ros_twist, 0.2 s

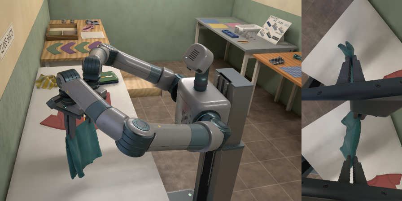R 575 5 1110, 10 -4 -99, 78 -62 11, 8. L 657 105 1109, 7 -10 -99, 78 -62 11, 7. Base. Camera 590 1092 1805, -23 -84 -49, -97 24 4

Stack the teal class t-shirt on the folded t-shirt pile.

right_twist: {linear: {x: 0.054, y: -0.020, z: 0.016}, angular: {x: -0.04, y: -0.06, z: 0.52}}
right_gripper: {position: 0.007}
left_twist: {linear: {x: -0.003, y: 0.014, z: 0.011}, angular: {x: -0.03, y: 0.00, z: 0.51}}
left_gripper: {position: 0.004}
cmd_vel: {linear: {x: 0.000, y: 0.000}, angular: {z: 0.00}}
